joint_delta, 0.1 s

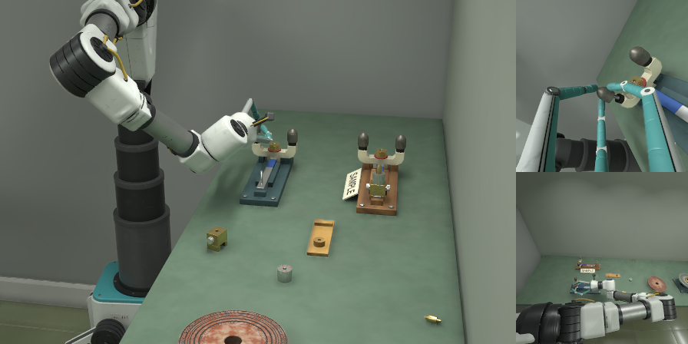R joints 27 90 -77 122 -2 41 -138, 345 -149 120, 16 96 -23, -6 -22 -97, 22, tips 0 -16 198, 16 9 199, -16 8 199. Torso joints 374. Base. Camera 481 -2004 795, -6 91 -40, 100 7 -1

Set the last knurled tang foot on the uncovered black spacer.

R494492495493522514468485t500505498i486494495m513494496 B500500500
